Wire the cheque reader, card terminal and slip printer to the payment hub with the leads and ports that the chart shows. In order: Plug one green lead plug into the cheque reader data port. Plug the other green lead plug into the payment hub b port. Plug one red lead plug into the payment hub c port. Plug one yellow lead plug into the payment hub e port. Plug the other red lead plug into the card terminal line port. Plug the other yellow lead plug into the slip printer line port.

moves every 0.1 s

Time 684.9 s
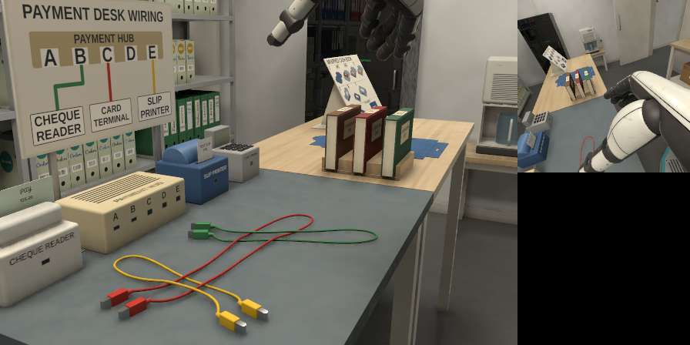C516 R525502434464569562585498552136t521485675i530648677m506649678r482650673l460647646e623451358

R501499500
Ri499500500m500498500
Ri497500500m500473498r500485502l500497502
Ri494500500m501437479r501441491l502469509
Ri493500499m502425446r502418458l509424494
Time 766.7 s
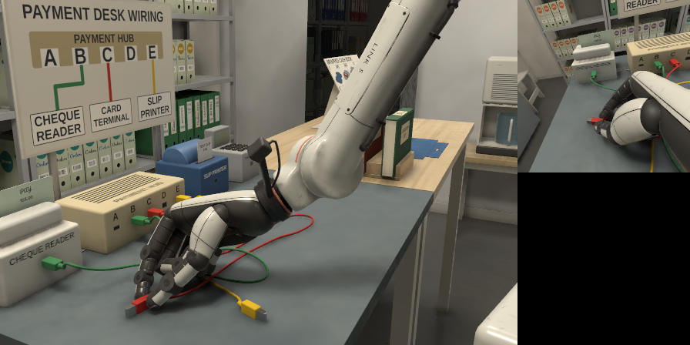C516 R465587404452571449426498567000t522562675i522589677m509563592r486559582l470559574e577460402

R503481504499501499500t501516494i503483495m500501496r499501497l500501497
R506479514496504499500t501514495i503485496m500501497r500502498
R510483527492507499500t500513495i502486496m500501498
R514488538488509498500t501516494i502484495r500502499
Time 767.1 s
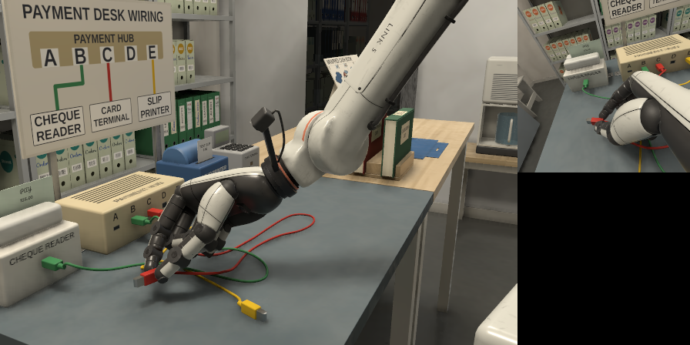C516 R467580411449567446431505572000t522562675i522589678m509564589r486560579l469559572e584457402

R516490545486511497500t501513495i502486496
R517491549485512497500t501516494i502484495
R517491548485512497500t501518493i503481494
R517491547486512497500t502520492i504479493
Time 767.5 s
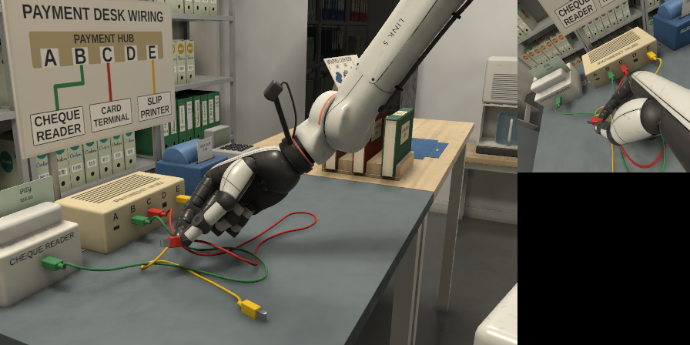C516 R474575432442557442445526579000t523562675i522589678m509564589r486561579l469559572e589456407

R518491548486513497500t502521492
R517492546486512497500i503478492
R517493546486512497500
R517493546486512496500
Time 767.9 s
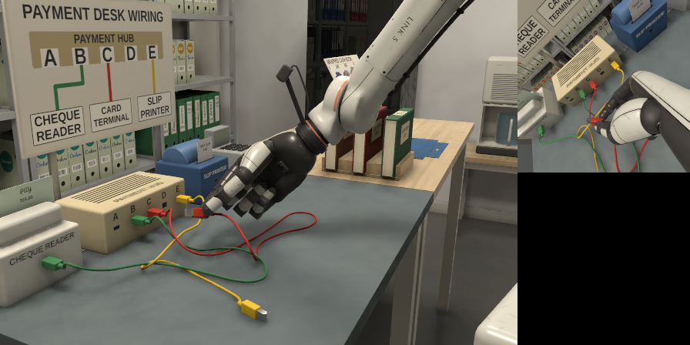C516 R481572452434547442461545580000t523562676i522589677m509564589r486561579l469559572e592457412

R518493547485512496500
R517494546486512497500
R517495547486512497500
R517496546486512497500
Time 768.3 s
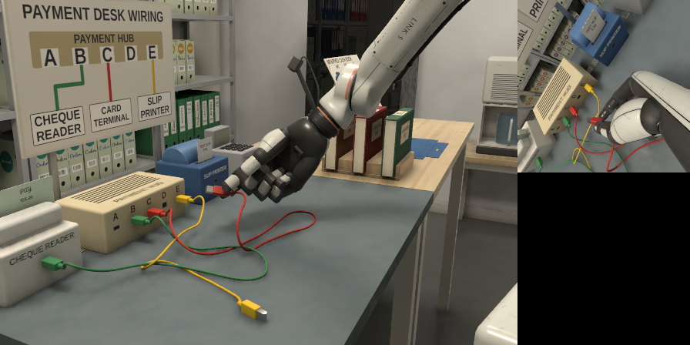C516 R488569473426538445478564573000t523562676i522589677m509564589r486561579l469559572e593458419

R517497545486512497500
R517497544486512497500
R516497544486512497500
R516498545486512497500
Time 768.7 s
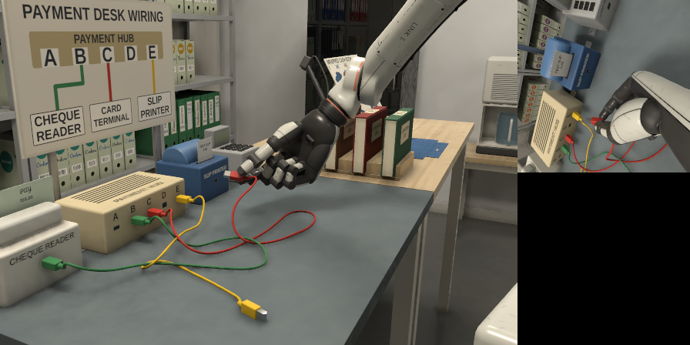C516 R495568493418530452494580560000t523562676i522589677m509564589r486561579l469559572e594462428

R517499545486512497500
R517499545486512497500
R517500545486512497500
R517500545486512497500
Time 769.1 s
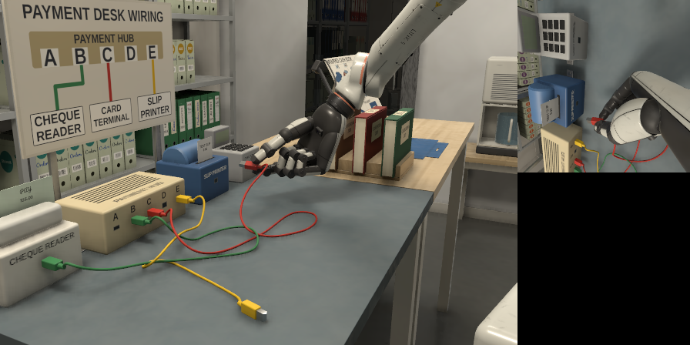C516 R502568514411525461508591541000t523562676i522589677m509564589r486561579l469559572e594468439

R516501544486512497500
R516500545486512497500
R516501545486512497500
R517500545486513497500
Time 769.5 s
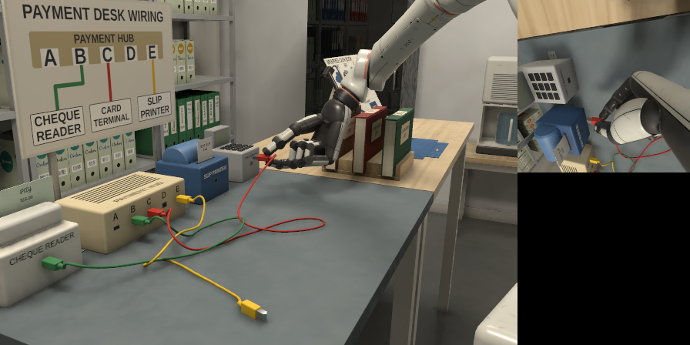C516 R508568534406522473518597518000t523562676i522589677m509564589r486561579l469559572e595477451

R515502543486512498500
R511506540486512498500
R504512533487511498500
R494518521490509498500
